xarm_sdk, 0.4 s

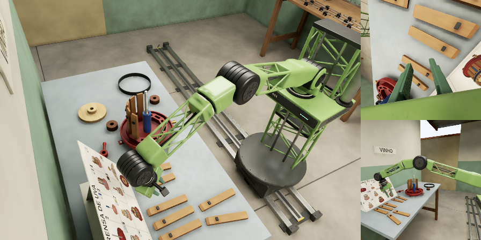R 1048 115 887, -41 -6 -91, 78 49 -39, 39. Base. Camera 1349 596 1819, -44 -57 -70, -83 56 7
arm.set_servo_cartesian([1048.0, 115.2, 887.2, -157.0, -9.2, 118.2])
arm.set_gripper_position(316)
base.move(0.0, 0.0, 0.0)

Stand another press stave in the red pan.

arm.set_servo_cartesian([1047.5, 203.8, 871.0, -167.1, -22.5, 146.2])
base.move(0.0, -0.2, 0.0)
